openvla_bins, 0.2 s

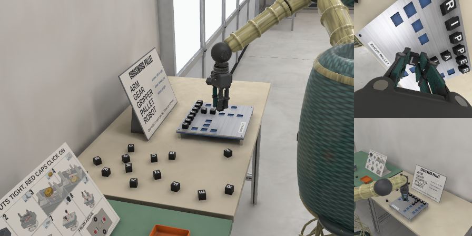R 191 -62 1744, 3 90 43, -44 -37 82, 24. Base. Camera 833, -4 -90 -43

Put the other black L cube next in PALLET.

133 121 152 129 179 153 0 128 128 128
